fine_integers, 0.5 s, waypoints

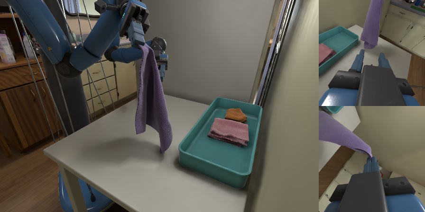R 525 -152 1161, 62 -60 -50, 61 -3 79, 3. L 456 32 1007, 42 -81 -41, -89 -46 0, 44. Base. Camera 824 -530 1218, -47 76 -45, 85 53 0
52539,-15189,116065,17259,12037,2340,269,45596,3247,100653,19233,-11666,12453,4418,0,0,0

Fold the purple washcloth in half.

52535,-15189,116074,17283,12025,2343,205,45586,3261,100684,19233,-11666,12453,4418,-9,3,1
